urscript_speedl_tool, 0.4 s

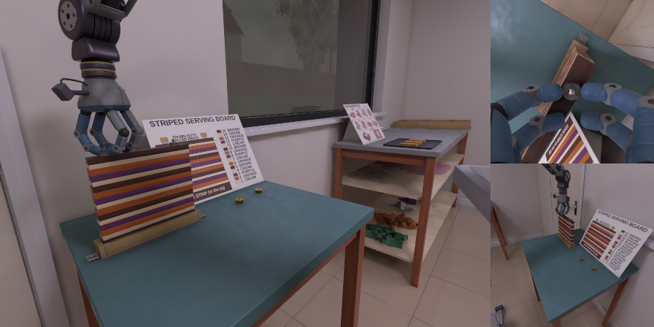R -283 84 497, 1 100 -1, -96 1 29, 18, tips 19 -17 130, 18 17 130, -18 17 130, -18 -16 130. Base. Camera 1132, -1 23 97, 100 4 0

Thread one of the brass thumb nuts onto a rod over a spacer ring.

speedl(in_tool([-0.055, -0.077, -0.089, 0.00, 0.00, -0.04]), a=5)
rq_move(195)
set_thumb([0.000, -0.011, 0.000])
set_index([0.000, 0.011, -0.001])
set_middle([0.000, 0.011, -0.001])
set_ring([0.000, -0.012, -0.001])
set_base([0.000, 0.000, 0.000])
